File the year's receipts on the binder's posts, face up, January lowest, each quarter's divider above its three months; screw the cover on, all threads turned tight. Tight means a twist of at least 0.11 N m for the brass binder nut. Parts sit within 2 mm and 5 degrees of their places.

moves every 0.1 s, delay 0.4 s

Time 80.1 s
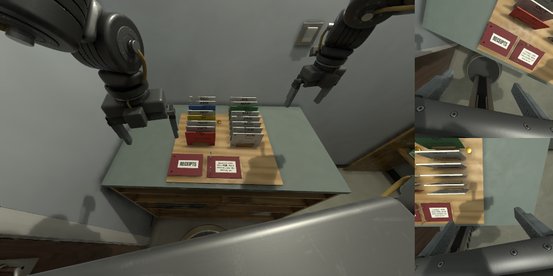C550 R587580354500600500598500518110e617494301 L466573308500600500598500518110e422470270

hold
B499500497
B497500490
B494500479
B490500469
R503500498 B487500459
R503499497 B484501450
L502499499 B482501442
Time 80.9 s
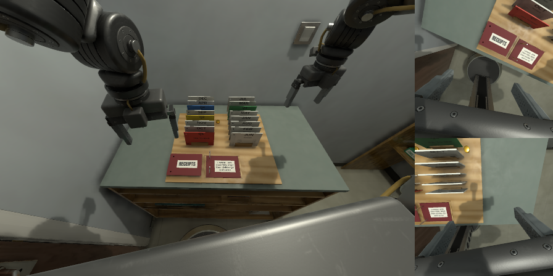C551 R587580354500600500598500518110e618493300 L466574308500600500598500518110e423470269

B479501437
R500500499 B478501431
B476502426
B475502422
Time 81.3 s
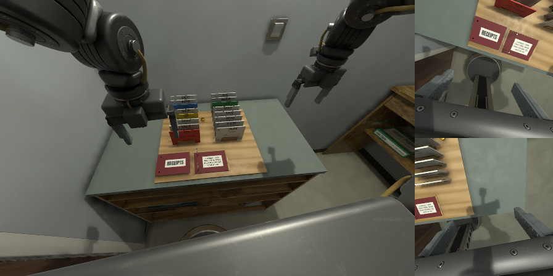C550 R587580354500600500598500518110e615493304 L466574308500600500598500518110e421470269

R501499498 B475502422
B475502421
B475502422
B475502423
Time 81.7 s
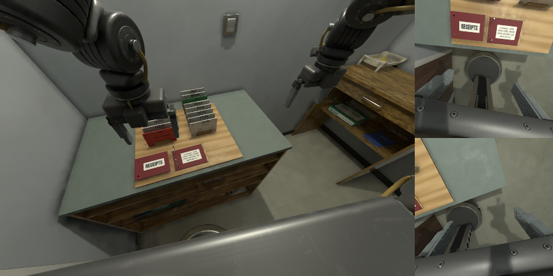C550 R587580354500600500598500518110e618494300 L466574308500600500598500518110e422470270

L499500499 B476502427
B478502432
R499500500 B479501437
B482501444
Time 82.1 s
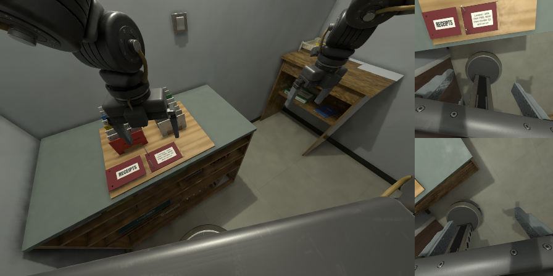C550 R587580354500600500598500518110e615494305 L466573308500600500598500518110e420470269

R498500501 B484501451
B487501459
R498500501 B490501470
L498500500 B494501480
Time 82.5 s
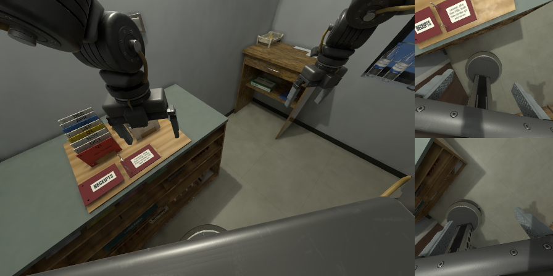C550 R587580354499600500598500518110e617494301 L466573308500600500598500518110e422470270

B497500490
R497500502 B503500497
B514500500
B528500500
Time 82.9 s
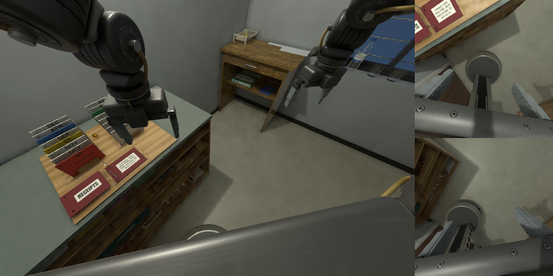C550 R587580354499600500598500518110e617494301 L466573308500600500598500518110e422470271

L499502505 B540500498
B550500498
B558500499
B561500499
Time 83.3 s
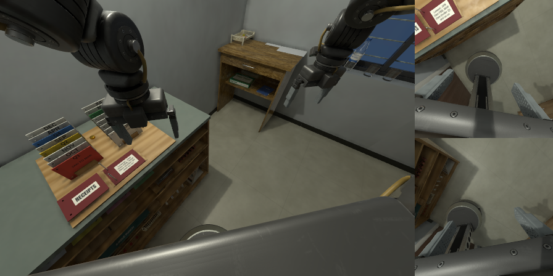C550 R587579355500600501598500518110e618494301 L466573309500600500598500518110e422470270

B562500500
B559500500
B552500500
B543500500
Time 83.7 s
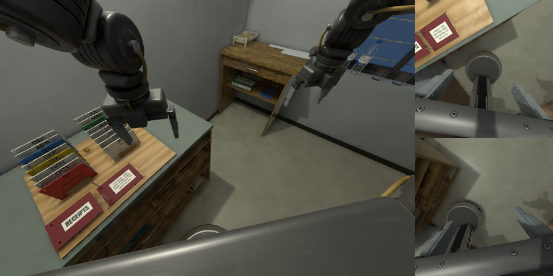C551 R587580354500600500598500518110e617493300 L466574308500600500598500518110e422470269

B532500501
B518500500
B506500501
B500500507
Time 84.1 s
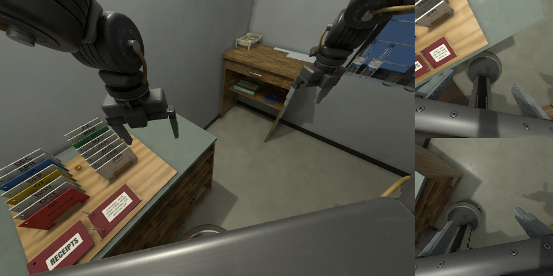C551 R587580354500600500598500518110e618493300 L466574308500600499598500518110e422470269

B499500516
B500500525
B500500532
R497501504 L497501503 B500500539
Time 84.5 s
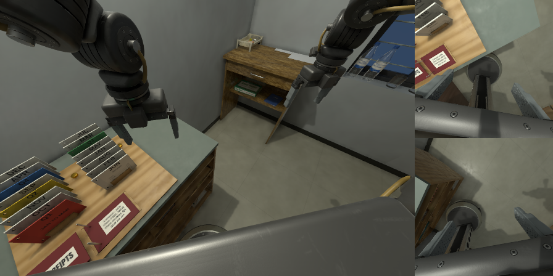C550 R587580354500600500598500518110e617493301 L466574308500600500598500518110e422470270

B500500546
L499499497 B500500553
B500500558
B500500563
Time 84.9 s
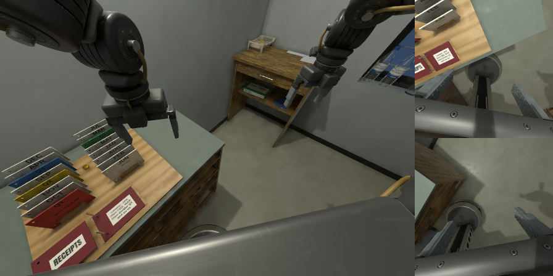C551 R587580354500600500598500518110e618493299 L466574308500600500598500518110e423470271

R499500501 B500500569
B500500574
B500500577
B500500579
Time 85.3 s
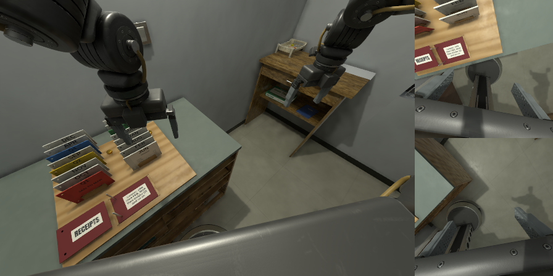C550 R586579354500600500598500518110e617494302 L465573308500600500598500518110e422470270

R499499499 B500500582
L499500499 B500500582
B500500582
B500500582
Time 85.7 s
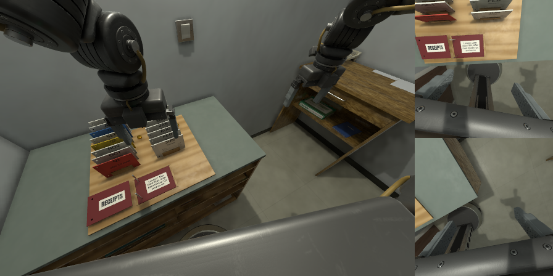C550 R586580354500600500598500518110e617493301 L465573308500600500598500518110e422470270

B499500580
B499500579
B500500575
B500500571
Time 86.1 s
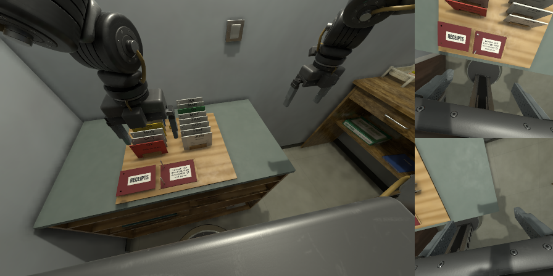C550 R586580354500600500598500518110e617493301 L465574308500600500598500518110e422470270

B500500566
B500500561
R501500499 B500500554
B500500549
